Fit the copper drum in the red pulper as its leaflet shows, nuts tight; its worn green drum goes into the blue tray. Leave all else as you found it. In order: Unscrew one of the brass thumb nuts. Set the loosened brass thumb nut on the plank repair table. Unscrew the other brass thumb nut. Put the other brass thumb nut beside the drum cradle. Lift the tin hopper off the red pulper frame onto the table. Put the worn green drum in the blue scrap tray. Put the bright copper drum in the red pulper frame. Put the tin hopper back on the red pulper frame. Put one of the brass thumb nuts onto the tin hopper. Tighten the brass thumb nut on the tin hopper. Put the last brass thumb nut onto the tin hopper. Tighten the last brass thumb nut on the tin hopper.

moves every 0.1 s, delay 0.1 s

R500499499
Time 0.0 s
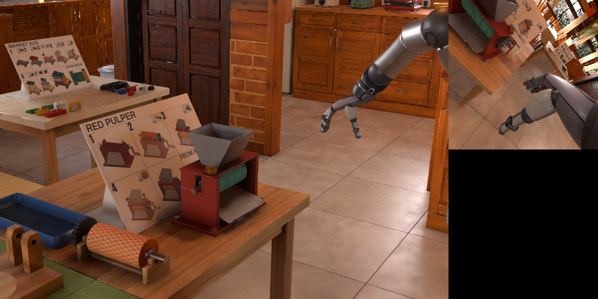C518 R580612630500600500417500556081t513490603i518589604m503590605r489590602e615533555

Rm500499500
Ri498500500m500484499r500491501
Ri496500500m500463488r500464495
Ri496500500m501452468r502446473
Ri497500500m502463463r502455456
Rm502483472r502478459
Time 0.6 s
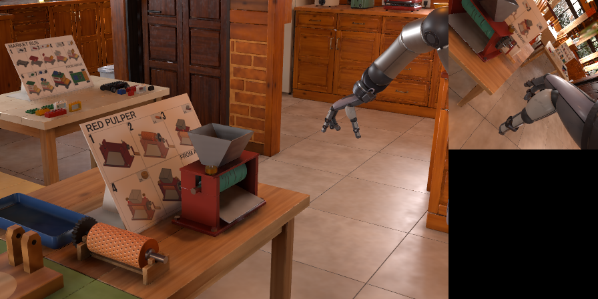C518 R580612630500600500417500556063t513490603i514589604m504541579r491537579e615533555

Rr501496477
Rm500498494
Rm500499496r500500497
R500497499
R500491499e500492500
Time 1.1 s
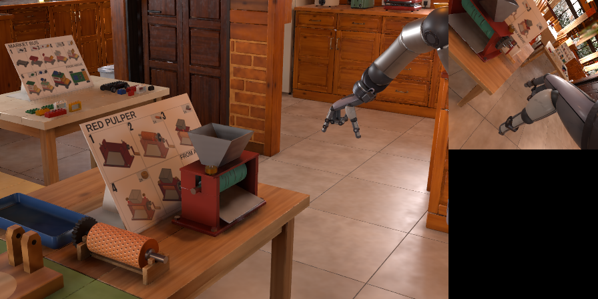C518 R580612630500600500417500556061t513489603i513589604m505536563r492533556e615533555

R500482499e500483500
R500473499e500475499
R500466499e500472497
R500466499e500471498
R500467499e500471499
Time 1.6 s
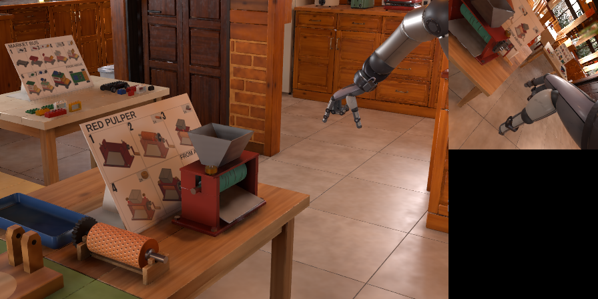C518 R580602630500600500417500556061t513489603i513589604m505536563r491533555e615525555

R500470499e500471500
R500471499e500471500
R500472499e500471501
R500473499e500471501
R500478499e500472504
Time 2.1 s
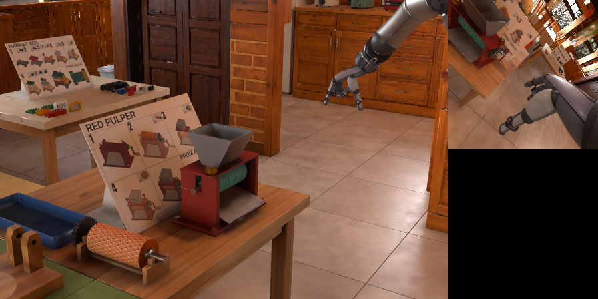C518 R580590630500600500417500556061t513489603i513589604m505536563r491533555e615513555

R499485499e500480503
Re500488502
hold
R500498499
hold
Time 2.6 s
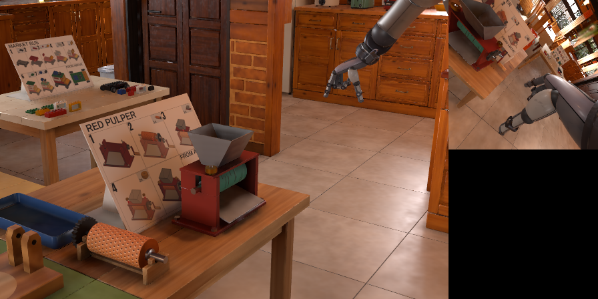C518 R580587630500600500417500556061t513489603i513589604m505536563r491533555e615508556

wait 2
Re509495505
Re516491509
hold
Re512494507
hold
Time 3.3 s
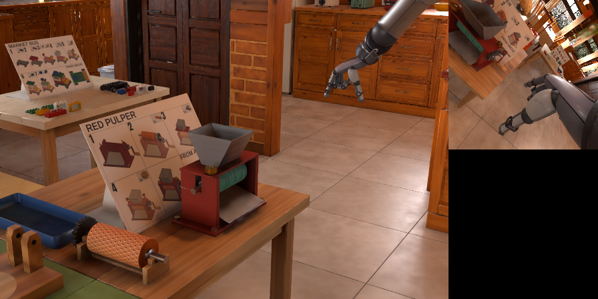C518 R580587630500600500417500556061t513489603i513589604m505536563r491533555e619506558

hold
hold
hold
hold
B504498508
B512494523
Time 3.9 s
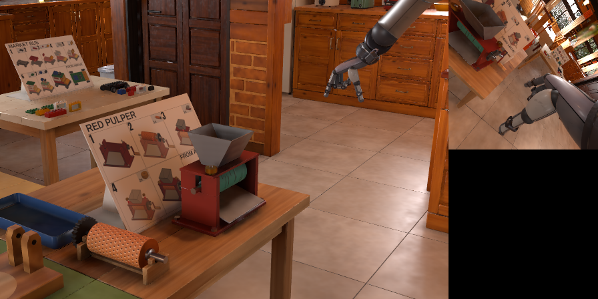C518 R579587630500600500417500555061t513489603i513589604m505536563r491533555e620505559

B522491541
B529488555
B534486564
B536485567
R500499499 B534486565
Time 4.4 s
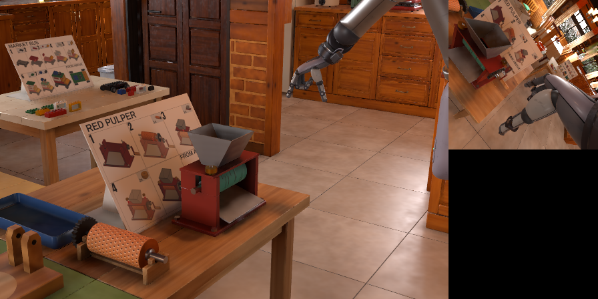C518 R547587628500600500407500538061t513489603i513589604m505536563r491533555e601505566

B530488557
B523490544
B514494528
B505498511
hold
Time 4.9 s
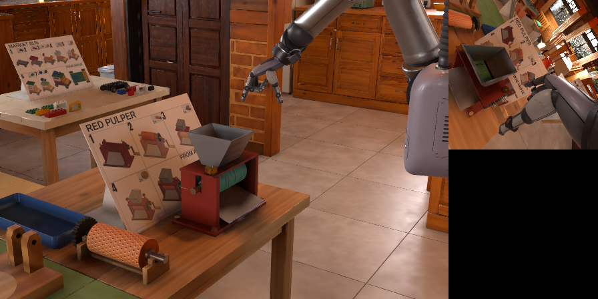C518 R524587623500600500403500525061t513489603i513589604m505536563r491533555e587505568

hold
hold
hold
hold
hold
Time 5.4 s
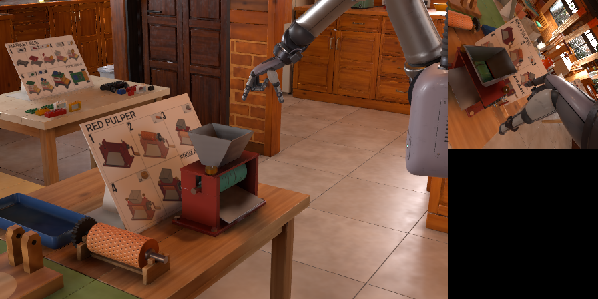C518 R525587623500600500403500525061t513489603i513589604m505536563r491533555e587505568

hold
R491508504498496501500t500505501i500495501
R480517509495492503500t500512501i500489501
R468527515492488504500t500512501i500487501
R462532518490486505500t500513500i500487500
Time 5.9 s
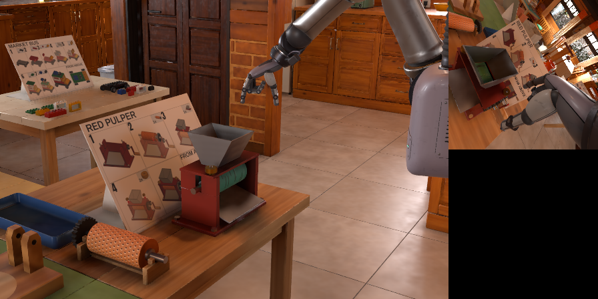C518 R520591624498600496402499518046t513499605i513579605m505536563r491533555e584507577

R461533519490485504500t500512500i500489500
R465531517491486504500t500505500i500494500
R470526514492488503500t500502500i500499500
R477520511494491503500t500513499i500488499m500500498r500500499
R486512507t500502500i500498500m500500499r500501500
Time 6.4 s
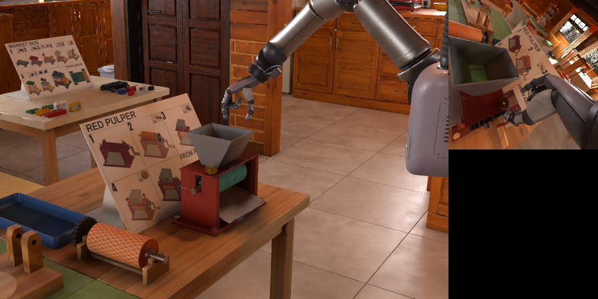C518 R507603631496598483400496501030t513510605i513568605m505536563r491533555e574520596

Rt501512499i501487499
Rt500496500i500505500r500500501
hold
R500499499
hold
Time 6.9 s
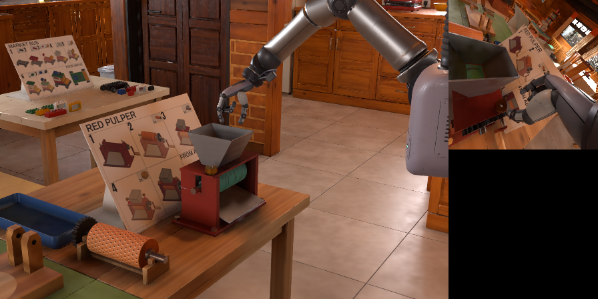C518 R505604632495598481400495499027t513512604i513567605m505536562r491534556e572522598

R500501498
R500508496e500503506
R499518494499500500500
R499526493
R499530493
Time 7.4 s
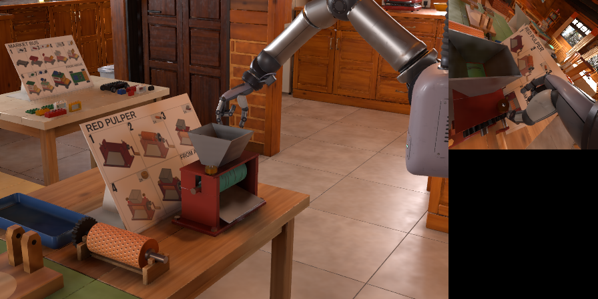C518 R504609631495598481400495499028t513511604i513568605m505536562r491534556e572524600

R499529492
R500525492
R505520489
R510516487
R513510485
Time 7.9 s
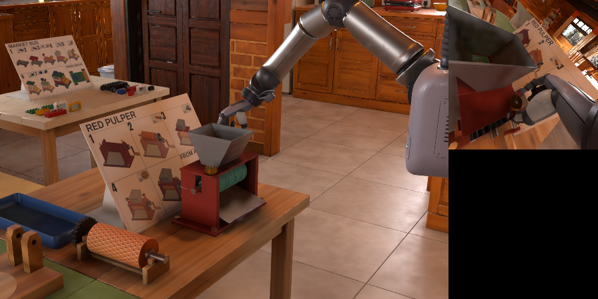C518 R505619628495598480400495499028t513511604i513568605m505536562r491534556e570527602

R515504486
R520500490
R524499495e515488507
R525499506e515492511
R521499516i499499500
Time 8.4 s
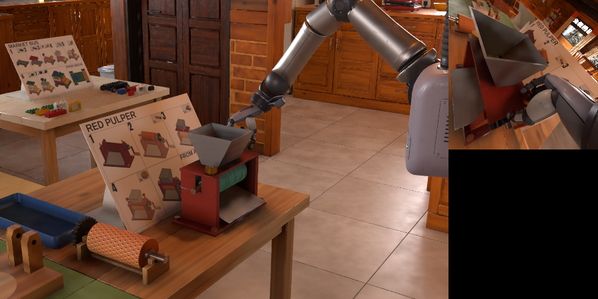C518 R512620624495598480400495499030t513511604i514570605m505536562r491534556e575523604

R510499524
R497499527i498497500
R484500522
R475500511i498504501
R474500495i498506501
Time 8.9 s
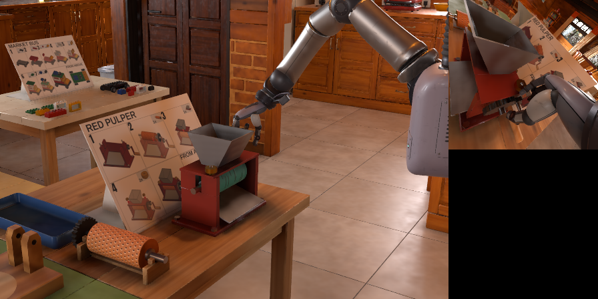C518 R512620633495598480400495499026t513511604i513561605m505536562r491534556e574526606

R478499481i498508501
R490499473i499508500
R502499469500499500500i500506500
R516499477i501501500
R524498489i501499500e516487505
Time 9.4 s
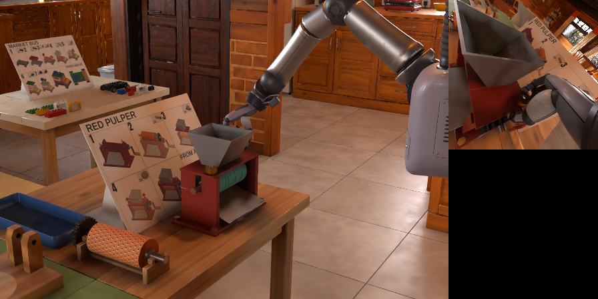C518 R509620625495598481400495499031t513511604i511572606m505536562r491534556e572525603

R525499504i501497500
R520499516i501495500
R510499524i500493500
R498499528i499493499
R485500524i497497499
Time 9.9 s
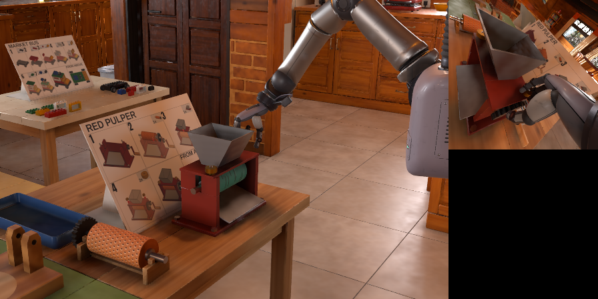C518 R515619629495598480400495498027t513511604i515563605m505536562r491534556e576524606

R475500512i498502500
R474500495i497505500
R478499482i498508501
R489499473i499510501
R501499468i500508501
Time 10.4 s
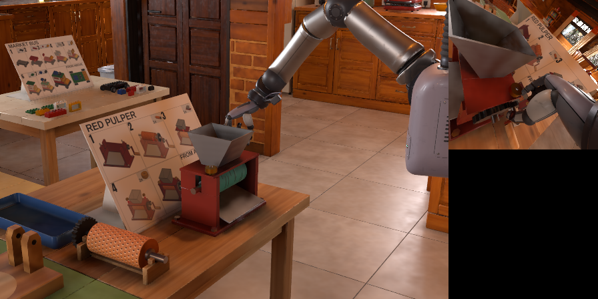C518 R507620630495598480400495499030t513511604i511569605m505536562r491534556e571527604

R515499475i501502500e511486499
R525498488i501499500
R526499505i501497500
R520499516i501496500
R509500524i500494500
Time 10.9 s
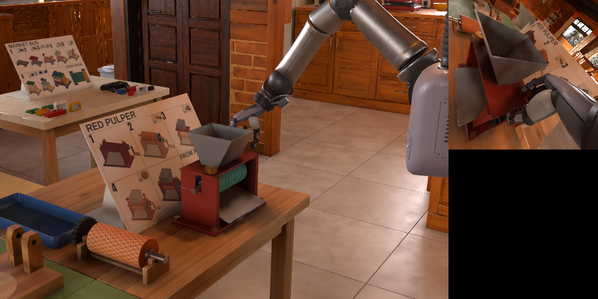C518 R514619625495598480400494498031t513511604i515572605m505536562r491534556e576523605

R497499528i499494500
R484500523i497498500
R475500512i498503500
R474500495i497505500
R478499482i498508500
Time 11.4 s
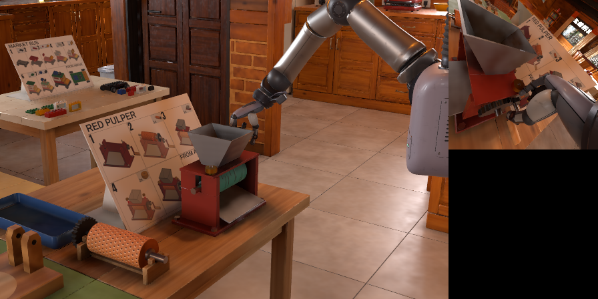C518 R511619633495598480400495498025t513511604i513560605m505536562r491534556e574526606

R489499473i499509500
R501499468i500508500e505490493
R515498475
R525498488i501499500
R526499504i501497500
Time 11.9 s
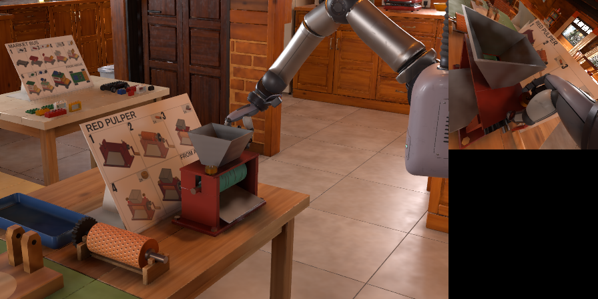C518 R510619624495598481400495499031t513511604i512572605m505536562r491534556e574524603

R521500516i501496500
R509500524i500493501
R497499528i499493500
R484500523i498497500
R474500512i498502500
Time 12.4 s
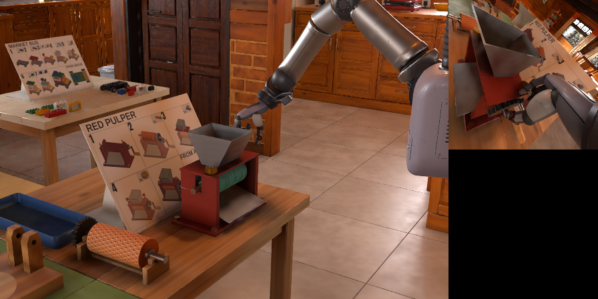C518 R514619632495598480400494498026t513511604i514562605m505536562r491534556e575525606

R469501495i497505500
R469500483i497508501
R477500481i498510501
R486500484i500508500
Ri501503500
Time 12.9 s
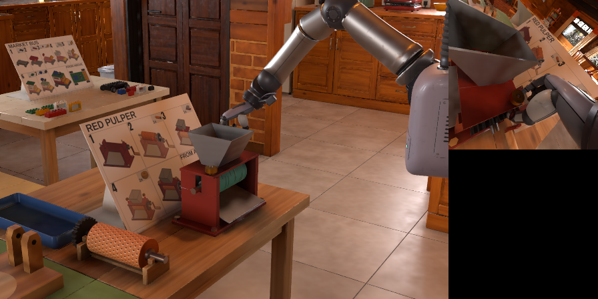C518 R505620629495598481400495499029t513511604i511568606m505536562r491534556e570528603

Ri502499500
hold
hold
Ri500499500
hold
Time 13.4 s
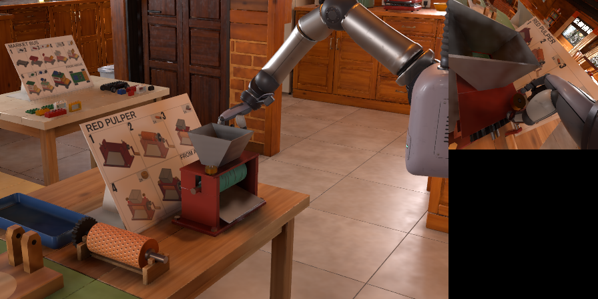C518 R504620628495598480400495498029t513511604i513568605m505536562r491534556e569529602

R501498498
R502498498
hold
hold
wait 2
R505498495
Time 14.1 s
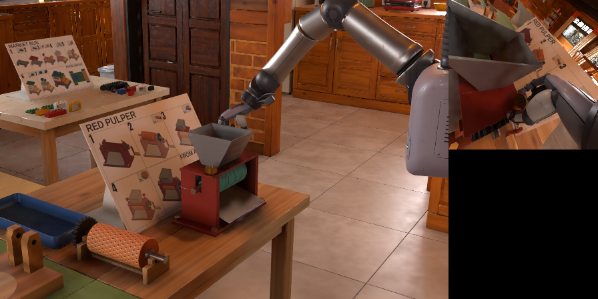C518 R504619628495598481400495498029t513511604i513568605m505536562r491534556e569528602

R510498490e508491501
R514498487e510488501
R516499486e511488502
R520499490
R524499495
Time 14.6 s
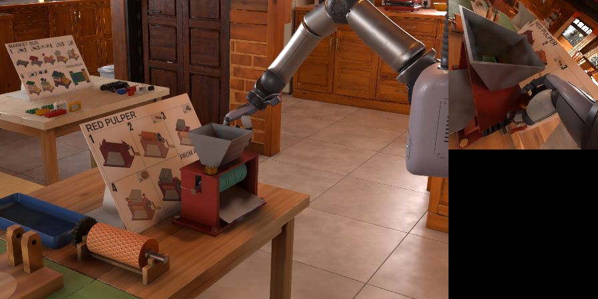C518 R509619624495598481400495499029t513511604i513568605m505536562r491534556e573524603

R525499506
R520499516
R509499523
R497499527
R484500521
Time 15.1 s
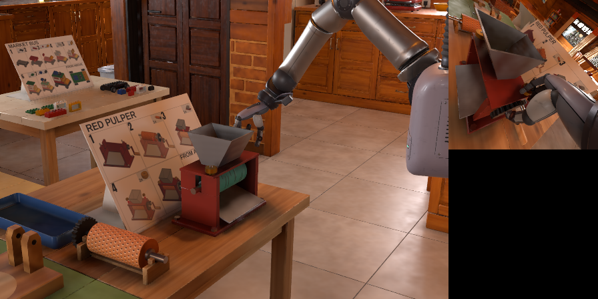C518 R515619630495598481400495498027t513511604i513565605m505536562r491534556e576523606

R475500509i499503500
R470500493i499504500
R471500482i499504500
R479500480i500504500
Ri501501500
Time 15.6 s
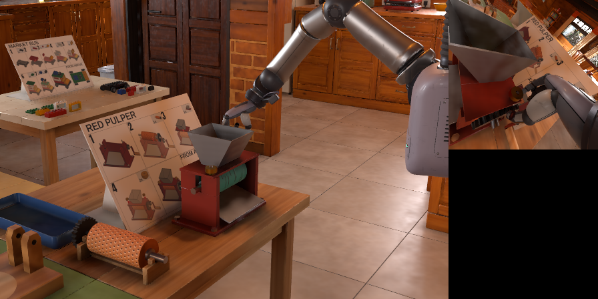C518 R505619629495598481400495498029t513511604i511569605m505536562r491534556e570528603

R495499494i501500500
Ri501499500
hold
Ri500499500
Rt500504500i500496500
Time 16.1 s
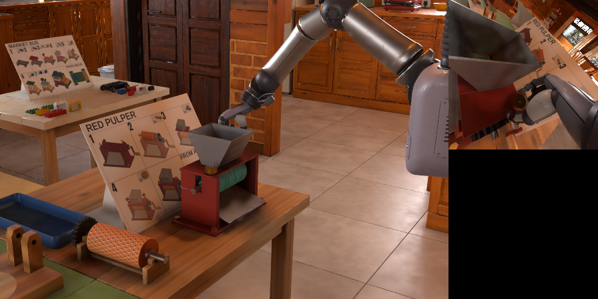C518 R504619628495598480400495498029t513511604i512568605m505536562r491534556e569528602

R501499499t500505500i500495500
Ri500495500
Rt500504500i500495500
Rt500504500i500495500
Ri500495500
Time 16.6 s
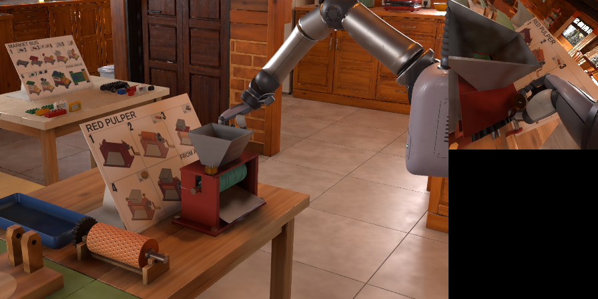C518 R504619628495598480400495498020t513516604i513561605m505536562r491534556e569528602

Rt500504500i500495500
Rt500504500i500495500
Rt500504500i500495500
Rt499500500i500498500
Rt500507499i501492498r500500499
Rt501515496i502484495m500500498r500500497
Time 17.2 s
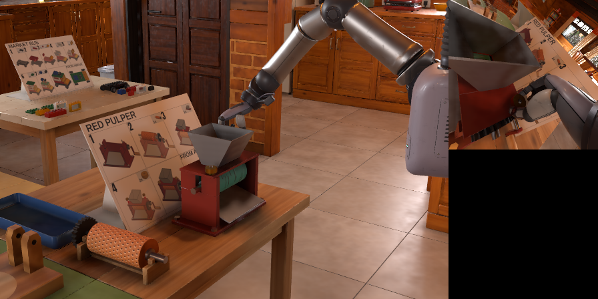C518 R504619628495598481400495498015t513520605i512557606m505536562r491534556e569528602

Rt502520494i503480493m500500497
hold
Rt502520494i504480493m500500497r500500498
Rm500500497r500500498
Rr500500498
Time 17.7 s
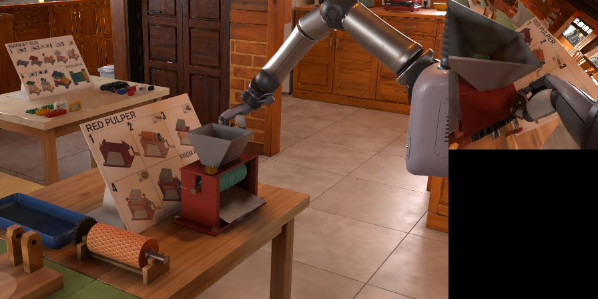C518 R504619628495598481400495499012t513522604i514556605m505536558r491534552e569528602

Rt502519494m500500497r500500498
hold
R501499499500499500500t503519494m500500497r500501498
R500498499500492500500
R500499499500485500500
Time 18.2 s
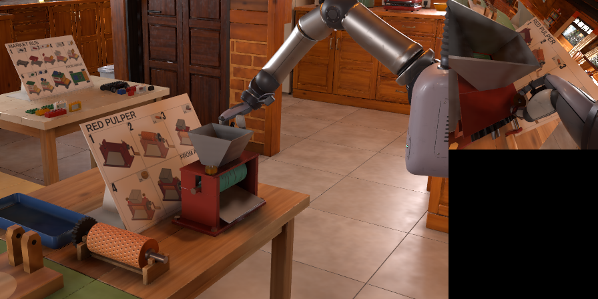C518 R504619628496598480400495497012t512522604i515556606m505536554r491535549e569528602

R500499499500479500500t504519494m500501499r500501498e497513510
R500499499500476500500
R500498498500475500500
R500498498500476500500
R500498498500479500500
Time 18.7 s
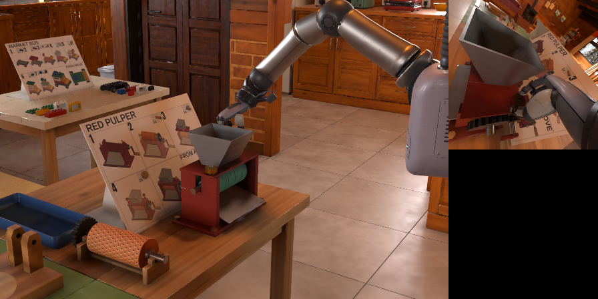C518 R504619628502598480406495466013t513521604i515556605m505537553r491535547e567534606

R500498498500482500500
R501496498
R501495498
hold
hold
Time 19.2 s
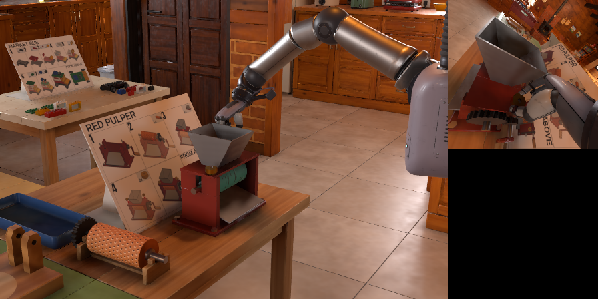C518 R504618628505598481412495452013t513521604i515556605m505537553r491535547e566538607

hold
Rt504520494i501480493m500501500r500501500
hold
hold
R501489499
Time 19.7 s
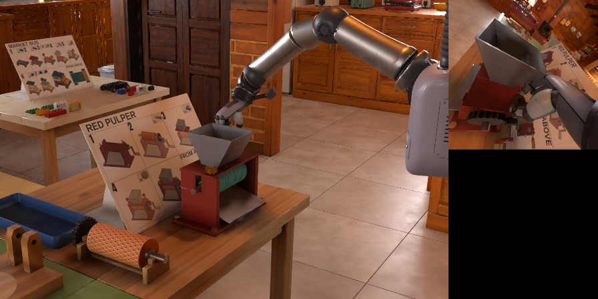C518 R504618628505598481412495452013t515521604i514556605m505538553r491536547e566537607

R501480499
R501472499
R501469498
R502464499
R503459500500502500500e511479494
